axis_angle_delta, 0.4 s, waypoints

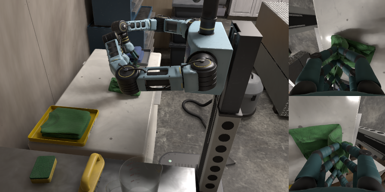R 412 -177 127, -30 14 -94, -95 -1 31, 1, tips 18 0 129, 19 17 130, -19 14 131, -19 -1 131. L 412 -65 125, -31 -14 -94, 95 0 -31, 0, tips 18 10 131, 19 -6 132, -19 -5 132, -19 5 132. Base. Camera 193 983 764, 10 -80 -59, -99 -13 1

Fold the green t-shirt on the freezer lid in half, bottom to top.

right position: 1.6 -0.8 -0.5; gripper: 0.0; thumb: 0.0 2.4 -1.7; index: 0.0 -4.0 -2.6; middle: 0.0 -4.0 -2.8; ring: 0.0 3.8 -3.4
left position: 1.6 -0.3 -0.5; rotation: -0.38 -0.88 0.28 0.3; thumb: 0.0 -2.9 -1.9; index: 0.0 4.1 -3.5; middle: 0.0 3.9 -3.4; ring: 0.0 -3.9 -3.4
base: 0.0 0.0 0.0
